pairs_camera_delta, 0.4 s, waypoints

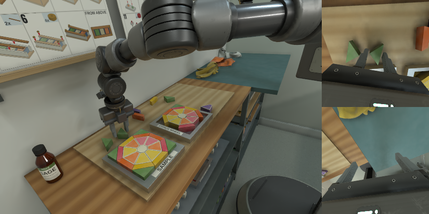R 496 -442 1026, 10 88 47, 77 -37 52, 110. L -158 94 656, -1 80 59, 80 -35 49, 40. Base. Camera 420, -10 -88 -47

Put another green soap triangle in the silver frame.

R: position x=+1 y=+0 z=+0 | L: position x=+0 y=-1 z=+0 rotation rx=+0.0 ry=-0.4 rz=-0.2 grip=-11 | base forward=+0 left=+0 turn_left=-0.1
